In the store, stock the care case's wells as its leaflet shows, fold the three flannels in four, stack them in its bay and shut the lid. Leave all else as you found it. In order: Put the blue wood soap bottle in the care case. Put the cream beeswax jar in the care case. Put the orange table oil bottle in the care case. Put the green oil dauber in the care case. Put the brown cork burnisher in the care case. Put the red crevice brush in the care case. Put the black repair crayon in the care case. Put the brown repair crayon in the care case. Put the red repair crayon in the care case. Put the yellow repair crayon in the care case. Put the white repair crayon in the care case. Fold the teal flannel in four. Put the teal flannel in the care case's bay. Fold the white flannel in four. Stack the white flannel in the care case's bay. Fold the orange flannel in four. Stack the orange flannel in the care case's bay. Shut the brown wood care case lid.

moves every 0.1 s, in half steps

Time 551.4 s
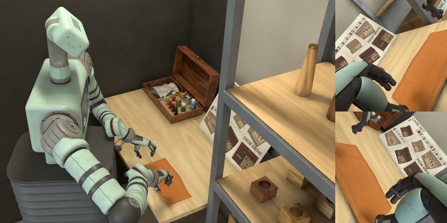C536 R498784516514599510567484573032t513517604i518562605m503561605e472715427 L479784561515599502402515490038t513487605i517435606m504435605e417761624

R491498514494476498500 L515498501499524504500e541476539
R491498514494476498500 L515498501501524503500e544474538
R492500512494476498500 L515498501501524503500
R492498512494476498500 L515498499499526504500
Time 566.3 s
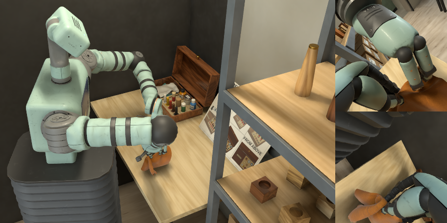C536 R484777552521597513455498589000t511536605i517550604m501547608e497682477 L495777557499600500454499589000t514470605i518458606m505459604e463715646

R513510468 L514508471
R513510468 L514508471
R510510470 L512510470
R510512472 L512512470
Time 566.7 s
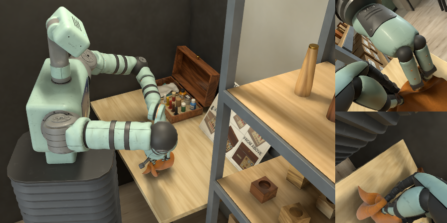C536 R487780545521597513455498589000t511536605i517550604m501547608e497683471 L498780551499600500454499589000t514470605i518458606m505459604e467718639

R512516472 L513514475
R511520474 L512518477
R509520473 L510520476
R509520473 L510518476
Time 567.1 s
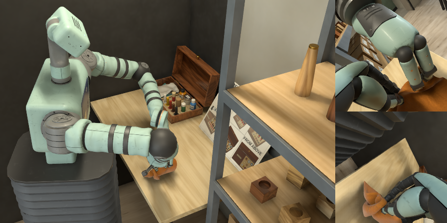C536 R490784539521597513455498589000t511536605i517550604m501547608e497686467 L501784545499600500454499589000t514470605i518458606m505459604e469722633

R508520475 L510518476
R510520476 L510520476
R510522476 L512520477
R508522475 L510520478
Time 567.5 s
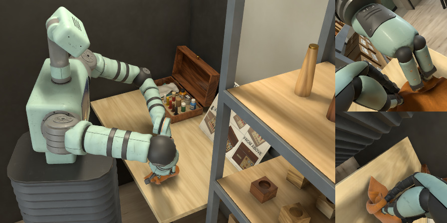C536 R493789534521597513455498589000t511536605i517550604m501547608e496690463 L504789540499600500454499589000t514470605i518458606m505459604e471725627

R508522475 L510520478
R510520478 L510520478
R510520476 L510520478
R508520475 L510518476
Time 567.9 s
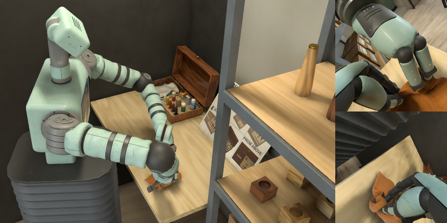C536 R495794529521597513455498589000t511536605i517550604m501547608e495693460 L507794535499600500454499589000t514470605i518458606m505459604e472729621

R511516474500502500500 L513514475
R512512472 L513510475
R512508472 L513506475
R508504475 L510502476
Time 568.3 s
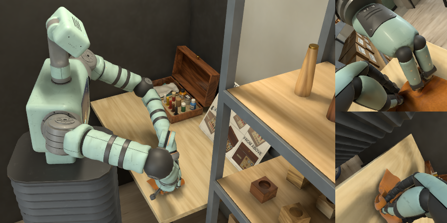C536 R498798523521597513455498589000t511536605i517550604m501547608e494696456 L510798529499600500454499589000t514470605i518458606m505459604e474730614

R506502481 L508500484
R505500487 L506498489
R502498494 L504498495
hold
